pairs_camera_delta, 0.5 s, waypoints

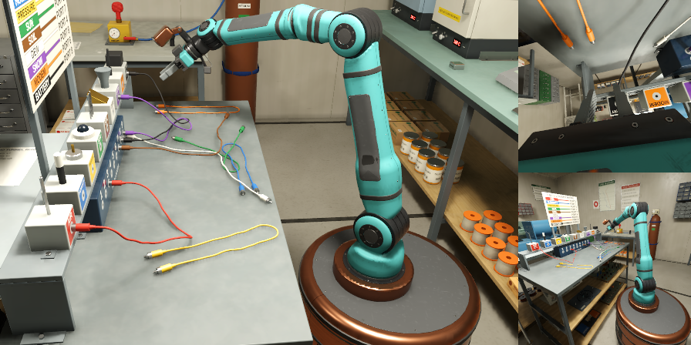R -337 -347 1680, -79 58 22, 13 51 -85, 31. Base. Camera 1521, 4 -86 -51

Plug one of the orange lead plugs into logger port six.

position x=-23 y=+86 z=+60 rotation rx=-0.4 ry=-2.4 rz=+3.2 | base forward=+0 left=+0 turn_left=+0.0
